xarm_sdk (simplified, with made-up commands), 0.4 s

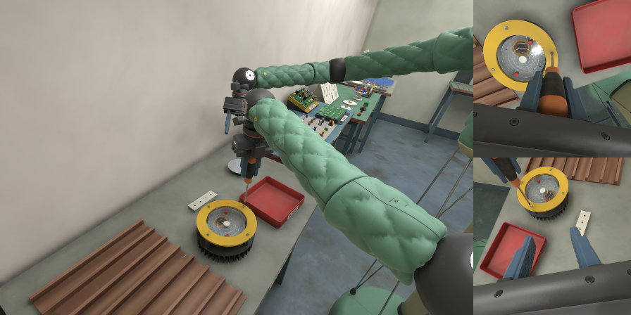R 833 -241 266, 8 70 -71, 99 -10 0, 50. L 781 -52 231, 0 0 -100, -93 -37 0, 27. Base. Camera 841 551 658, -2 -85 -53, -100 -3 9
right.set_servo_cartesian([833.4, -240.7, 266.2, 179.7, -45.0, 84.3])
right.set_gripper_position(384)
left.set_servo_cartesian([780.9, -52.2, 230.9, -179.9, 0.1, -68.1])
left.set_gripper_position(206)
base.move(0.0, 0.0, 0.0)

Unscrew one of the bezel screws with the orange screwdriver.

right.set_servo_cartesian([833.3, -240.9, 266.2, 179.7, -45.1, 84.3])
left.set_servo_cartesian([781.9, -51.8, 231.3, -180.0, 0.2, -74.6])
left.set_gripper_position(1)
base.move(-0.1, 0.0, 0.0)
